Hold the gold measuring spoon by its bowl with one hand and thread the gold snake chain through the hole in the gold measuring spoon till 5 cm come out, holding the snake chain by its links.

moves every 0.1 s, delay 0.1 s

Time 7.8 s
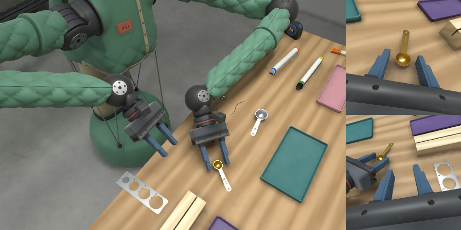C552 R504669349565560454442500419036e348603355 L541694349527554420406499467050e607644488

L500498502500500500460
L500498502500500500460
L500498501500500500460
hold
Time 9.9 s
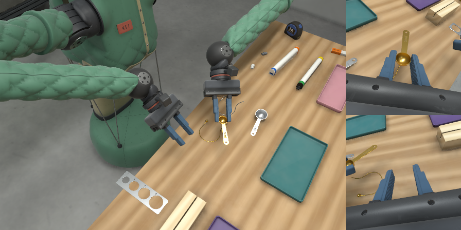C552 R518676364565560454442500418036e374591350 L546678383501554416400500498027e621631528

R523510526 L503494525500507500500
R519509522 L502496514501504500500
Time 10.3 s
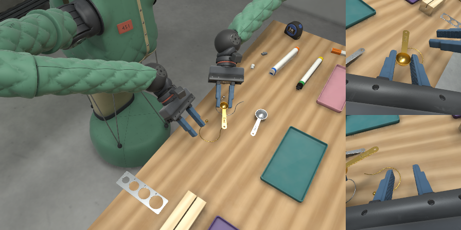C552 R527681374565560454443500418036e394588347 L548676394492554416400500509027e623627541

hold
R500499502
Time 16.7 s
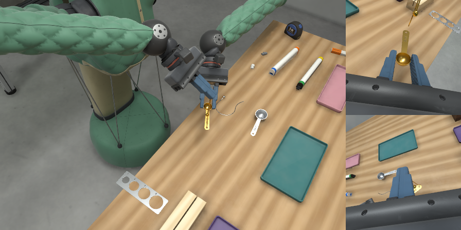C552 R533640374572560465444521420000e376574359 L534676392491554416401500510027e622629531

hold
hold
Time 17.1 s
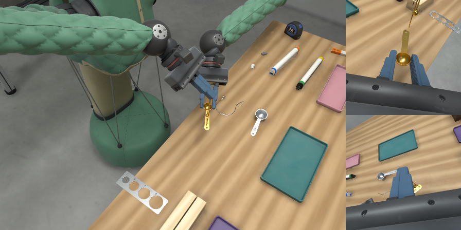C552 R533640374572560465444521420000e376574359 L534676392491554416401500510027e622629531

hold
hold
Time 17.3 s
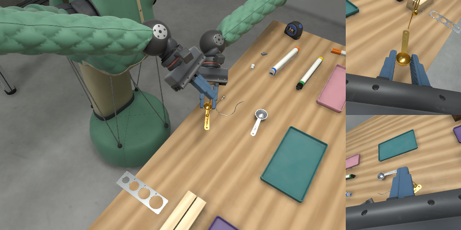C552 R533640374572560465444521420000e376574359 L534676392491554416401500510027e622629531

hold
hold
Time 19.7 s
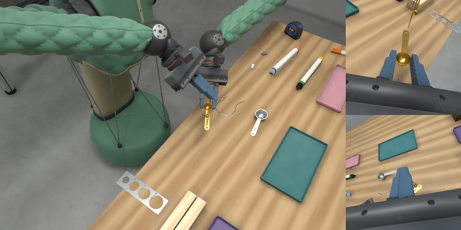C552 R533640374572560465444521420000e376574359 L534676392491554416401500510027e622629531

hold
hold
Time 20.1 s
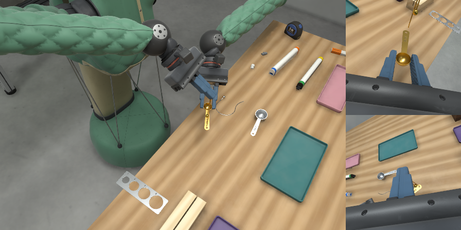C552 R533640374572560465444521420000e376574359 L534676392491554416401500510027e622629531

R500503501
R500505501 L499499500
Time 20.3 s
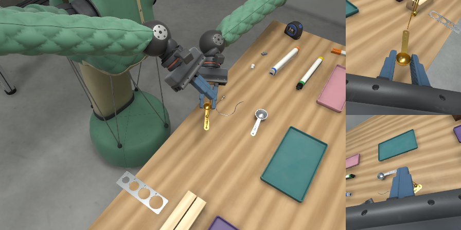C552 R533641374572560465444521420000e376575359 L534676392491554416401500510027e622629531

R500506502 L499498500
R500507502
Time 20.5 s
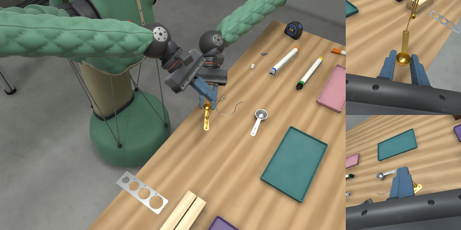C552 R533643373572560465444521420000e377575358 L534676392491554416401500510027e622629531

R499509502
R498510501
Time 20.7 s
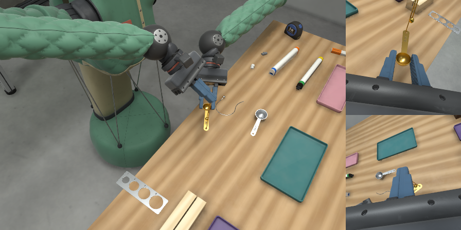C552 R533645374572560465444521420000e377576358 L533676392491554416401500510027e622629530

R496508499
R495507497
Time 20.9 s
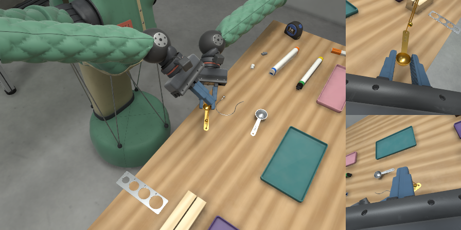C552 R533647373572560465444521420000e378577357 L533676392491554416401500510027e622629530

R495509498
R497512499
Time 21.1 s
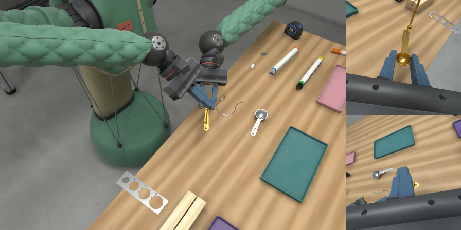C552 R531649372572560465444521420000e376579356 L533676392491554416401500510027e622629530

R498516500
R499517501
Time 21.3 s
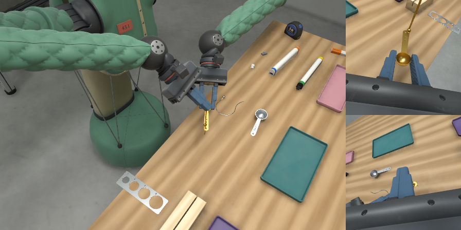C552 R531652372572560465444521420000e376580355 L533675392491554416401500510027e622629530

R500516501
R500513502
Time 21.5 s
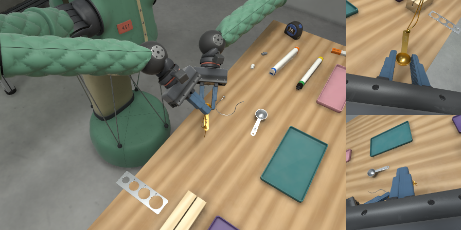C552 R531656372572560465444521420000e377582353 L534676392491554416401500510027e622629530

R499508502
hold
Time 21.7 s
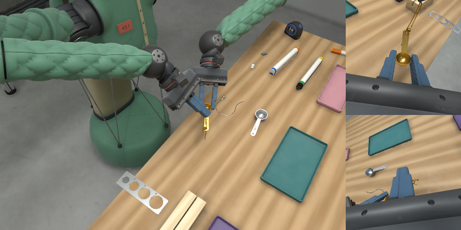C552 R531659372572560465444521420000e378584352 L533676392491554416401500510027e622629530

hold
hold
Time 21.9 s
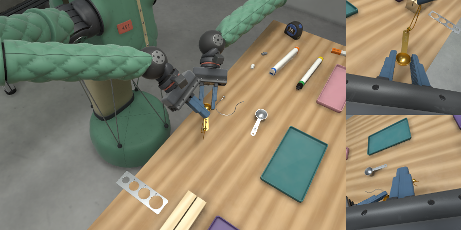C552 R531659372572560465444521420000e378585352 L533676392491554416401500510027e622629530

hold
hold
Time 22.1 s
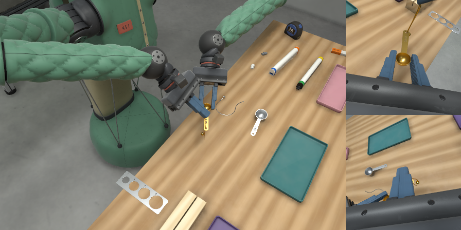C552 R531659372572560465444521420000e378585352 L533675392491554416401500510027e622629530

R501498502
hold
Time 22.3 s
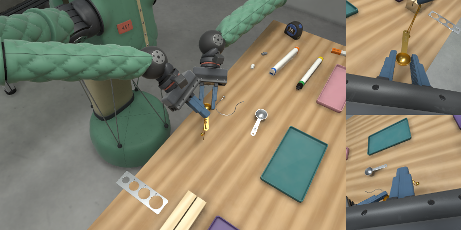C552 R531659372572560465444521420000e378585352 L533676392491554416401500510027e622629530

hold
hold
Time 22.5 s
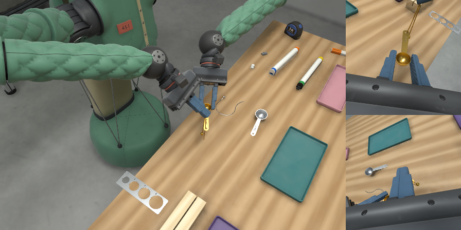C552 R531659372572560465444521420000e379584352 L533676392491554416401500510027e622629530

hold
hold
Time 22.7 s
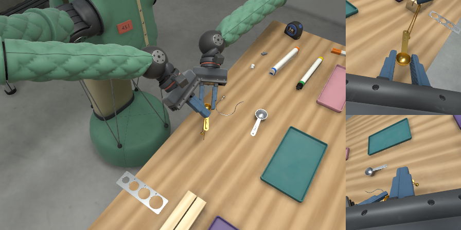C552 R531659372572560465444521420000e379584352 L533676392491554416401500510027e622629530

hold
hold
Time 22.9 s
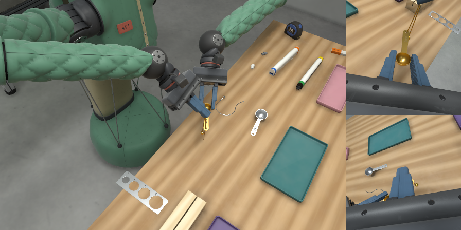C552 R531659372572560465444521420000e379584352 L533676392491554416401500510027e622629530

hold
hold
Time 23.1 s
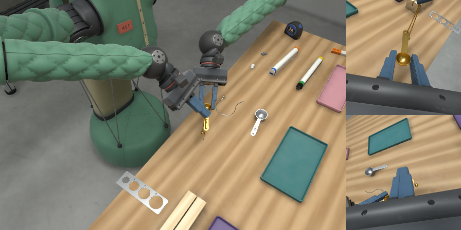C552 R531659372572560465444521420000e379584352 L533676392491554416401500510027e622629530

hold
hold
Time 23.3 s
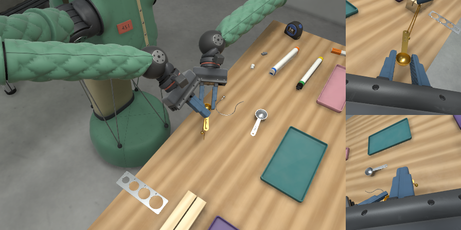C552 R531659372572560465444521420000e379584352 L533676392491554416401500510027e622629530

hold
hold
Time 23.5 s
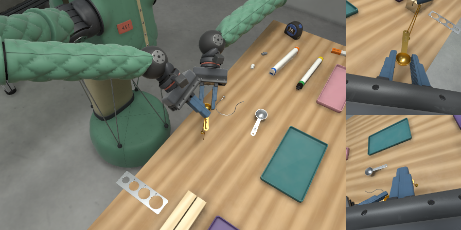C552 R531659372572560465444521420000e379584352 L533676392491554416401500510027e622629530

hold
hold
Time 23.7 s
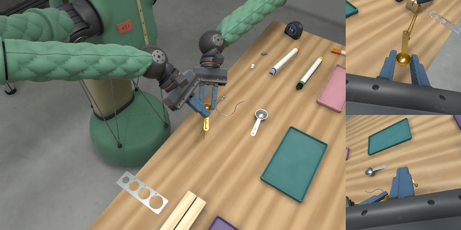C552 R531659372572560465444521420000e379584352 L533676392491554416401500510027e622629530

hold
hold
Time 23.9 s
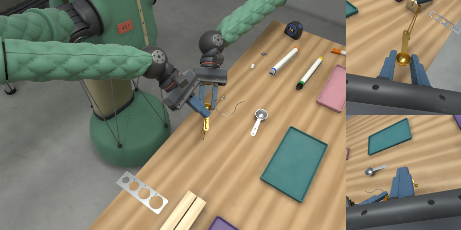C552 R531659372572560465444521420000e379584352 L533676392491554416401500510027e622629530

hold
hold
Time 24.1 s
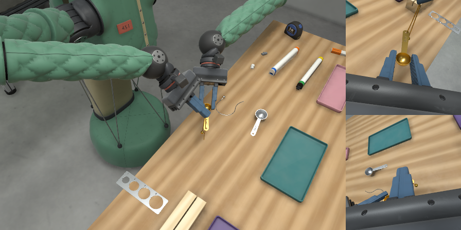C552 R531659372572560465444521420000e379584352 L533676392491554416401500510027e622629530

hold
hold
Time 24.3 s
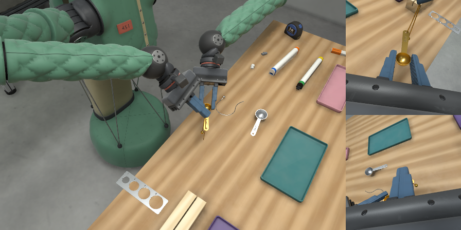C552 R531659372572560465444521420000e379584352 L533676392491554416401500510027e622629530

hold
hold
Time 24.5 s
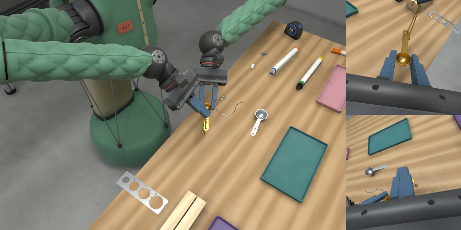C552 R531659372572560465444521420000e379584352 L533676392491554416401500510027e622629530

hold
hold
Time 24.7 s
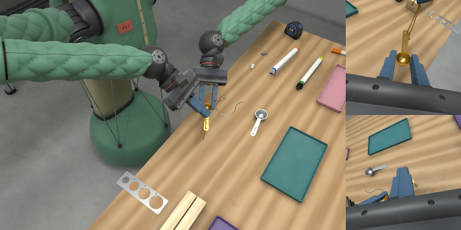C552 R531659372572560465444521420000e379584352 L533676392491554416401500510027e622629530

hold
hold
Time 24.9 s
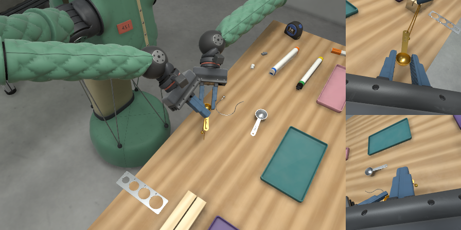C552 R531659372572560465444521420000e379584352 L533676392491554416401500510027e622629530

hold
hold
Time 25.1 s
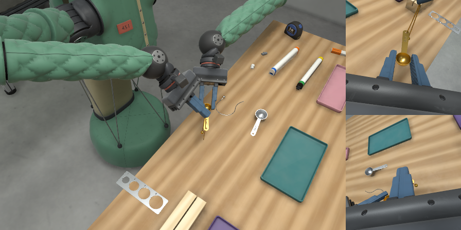C552 R531659372572560465444521420000e379584352 L533676392491554416401500510027e622629530

R501499497499500501500 L501500497
R502500491498500501500 L503500491
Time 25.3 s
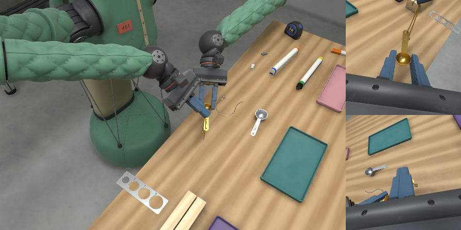C552 R531659372572560465444521420000e379584352 L534676391491554416401500510027e622629530

R505501482496500502500 L505501482499500501500e498502488
R506502474495500503500 L507501475
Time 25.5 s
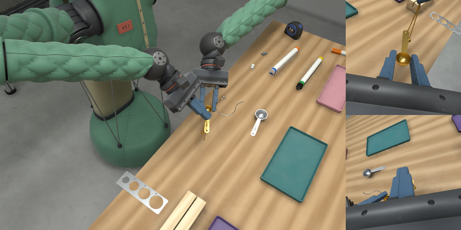C552 R532660369571560464444519420000e379584352 L534676389491554416401500510027e621629529

R508502469494500504500 L508502470
R508503466493500504500e515494500 L509503467e494504475
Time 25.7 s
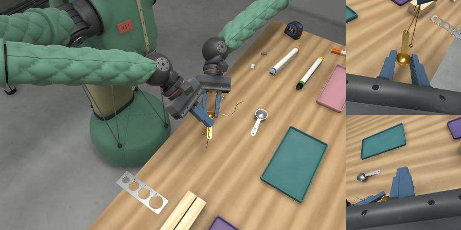C552 R533660363570561462443514419000e380584352 L536677382491553416401499510027e621629526

R508503466493500504500 L510503466e494503476
R508503466494501503500 L509503467e493504475
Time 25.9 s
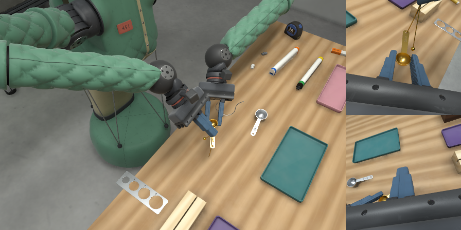C552 R535662355568561459443508418000e382583352 L538678375491553416401499511027e619630521

R507505469495501503500 L508505470e493507476
R506509472495500502500 L507508473e493509477
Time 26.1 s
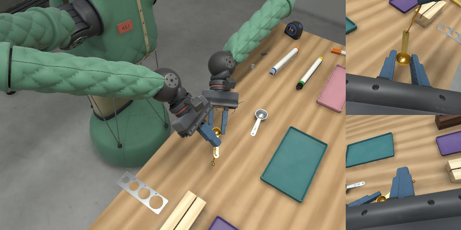C552 R537663348566561456442504419000e384582352 L540679368491553416401499511027e618630516

R505513477 L506512477e495512481
R503516480499500501500 L505515481e495514482
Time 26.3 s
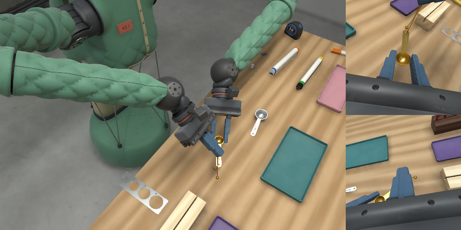C552 R538665342565560454442501418000e386582352 L541681362491553416401499510027e617631512

R503518482 L504516483499500500500e495514483
R503519483 L505516484e496516485
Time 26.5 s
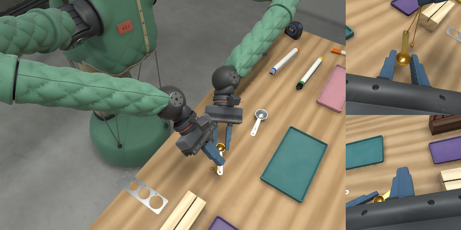C552 R539669337565561454442500418000e387584350 L542685357491553416401500510027e616633509

R502518485 L504516486e496516486
R501516487 L503513487e496513487
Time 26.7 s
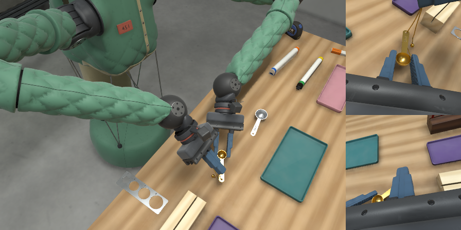C552 R539674333565561454442500418000e389587348 L543689354491553416401499511027e615636506

R500516490 L503510491e496509489
R498515492 L502506495
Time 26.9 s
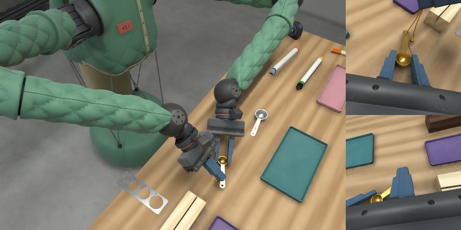C552 R540678330565561454442500418000e389589347 L544692351491553416401499511027e614638503

R496518495 L501503498
R494520497 L500500499
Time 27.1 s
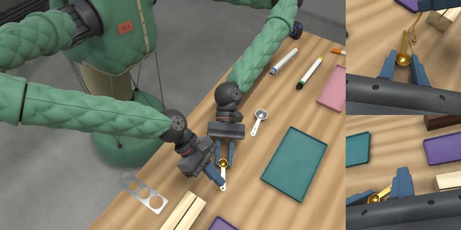C552 R539681329565561454442500418000e390592346 L545693350491553415401499510027e614640503

R493520498
R494517499
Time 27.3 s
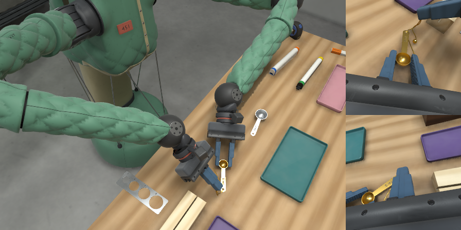C552 R538686328565561454442500418000e389595344 L545694349491553415401500510027e614640502

R496512500
R497507500
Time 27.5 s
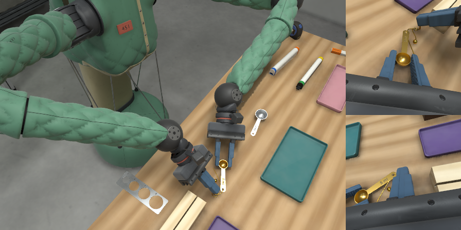C552 R537690327565561454442500418000e388598343 L545694349491553415401500510027e614640502

R499502501
L500498501
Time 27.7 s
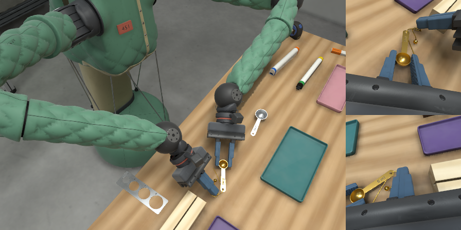C552 R536691327565561454442500418000e388600342 L545694349491553415401500510027e614640502

hold
hold
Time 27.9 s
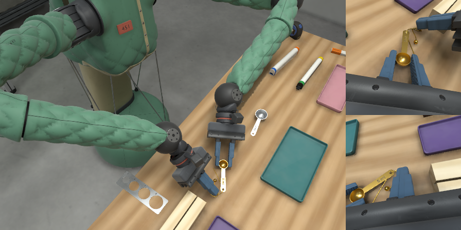C552 R536692327565561454442500418000e388600342 L545694349491553415401500510027e614640502

hold
hold
